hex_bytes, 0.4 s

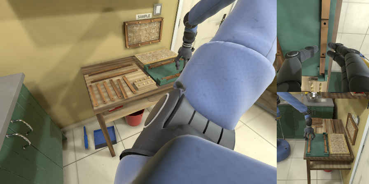R 324 507 825, -1 100 1, 43 1 -90, 28, tips 0 -26 177, 15 25 178, -15 25 178. Base. Head -63 42. Camera 583, 0 67 74, 100 0 0

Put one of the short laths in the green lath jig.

49675E7567FA809ABED03800800800800800800800800800800800800800800
